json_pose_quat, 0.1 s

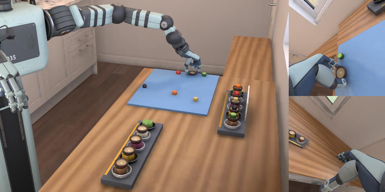R 510 -234 285, 0 0 -100, 100 0 0, 81, tips 13 -10 103, 18 89 104, 3 90 105, -11 90 102. L 356 728 25, 0 0 -100, -49 -87 0, 23, tips 13 -14 104, 12 -63 106, 5 -37 63, -8 -34 56. Base. Camera 1221 -558 639, -61 66 -43, 74 67 0
{"right": {"position": [0.510, -0.234, 0.285], "rotation": [0.000, -0.707, -0.707, 0.001], "gripper": 0.081, "thumb": [0.013, -0.010, 0.103], "index": [0.018, 0.089, 0.104], "middle": [0.003, 0.090, 0.105], "ring": [-0.011, 0.090, 0.102]}, "left": {"position": [0.356, 0.728, 0.025], "rotation": [0.002, -0.968, 0.251, 0.000], "gripper": 0.023, "thumb": [0.013, -0.014, 0.104], "index": [0.012, -0.063, 0.106], "middle": [0.005, -0.037, 0.063], "ring": [-0.008, -0.034, 0.056]}, "base": [0.000, 0.000, 0.000]}

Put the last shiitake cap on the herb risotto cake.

{"left": {"gripper": 0.007, "thumb": [0.013, -0.018, 0.104], "index": [0.012, -0.058, 0.105], "middle": [0.005, -0.037, 0.060], "ring": [-0.008, -0.034, 0.054]}}
